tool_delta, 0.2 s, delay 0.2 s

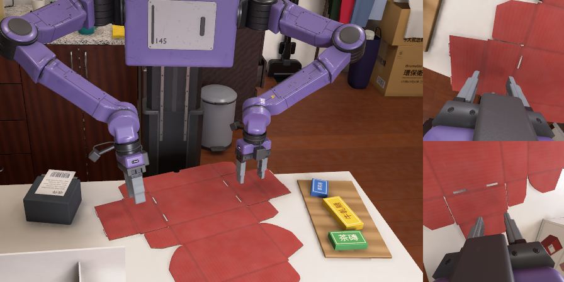R -145 798 1042, 19 95 -25, 42 -31 -85, 46. L 179 829 1211, 3 100 -5, -90 0 -44, 62. Base. Camera 873, 4 51 86, 100 -7 0

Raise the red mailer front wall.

R574422476490506499515 L452586500500493500522 B500500500
